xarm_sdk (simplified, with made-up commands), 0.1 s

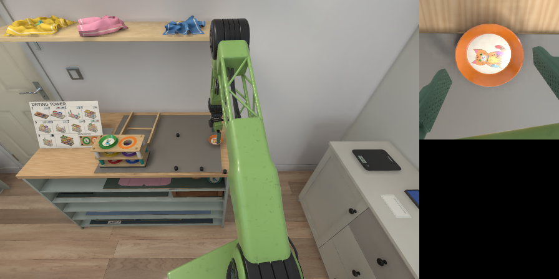R 848 -238 63, 0 0 -100, -99 13 0, 104. Base. Camera 15 162 921, 66 -28 -69, -39 -92 0
arm.set_servo_cartesian([847.7, -238.3, 63.4, 180.0, 0.0, -97.4])
arm.set_gripper_position(850)
base.move(0.0, 0.0, 0.0)

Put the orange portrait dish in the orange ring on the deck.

arm.set_servo_cartesian([847.8, -238.2, 61.7, 180.0, 0.0, -97.4])
base.move(0.1, 0.2, 0.0)
